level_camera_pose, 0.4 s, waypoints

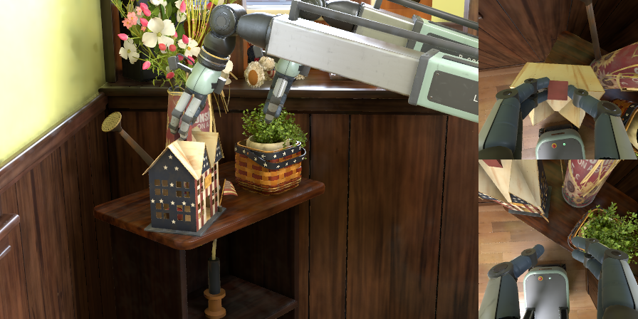R 61 414 1678, -34 94 4, 13 0 99, 43, tips 0 -31 145, 12 29 146, -12 29 146. L -122 421 1592, -40 91 12, 31 1 95, 23, tips 0 20 144, 12 -20 146, -12 -20 146. Camera 1361, -1 30 96, 100 2 0
R515603669466594504513500599043t500500500i500500500m500500500 L469605648460591512531501595023t500500500i500500500m500500500

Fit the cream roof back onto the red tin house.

R515603670466594504513500599043 L469605648460591512531501595036t500509500i500492500m500492500
